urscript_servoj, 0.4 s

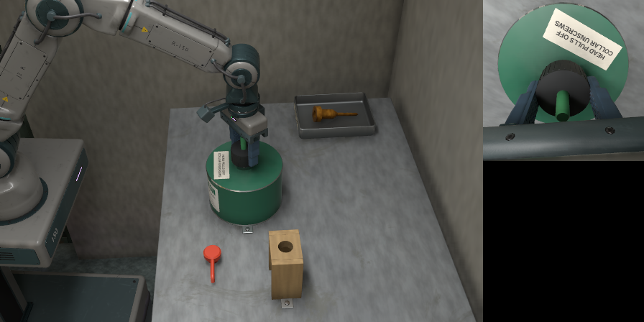R joints -12 30 -7 91 4 60 144, 598 64 148, 0 0 -100, -63 78 0, 54. Torso joints 436. Camera 687 -873 993, -8 73 -68, 100 7 -3
servoj([-0.2099, 0.5270, -0.1297, 1.5812, 0.0752, 1.0429, 2.5210])
rq_move(130)
set_torso([0.436])

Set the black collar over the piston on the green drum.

servoj([-0.2073, 0.5281, -0.1303, 1.5828, 0.0753, 1.0398, 2.5176])
rq_move(92)
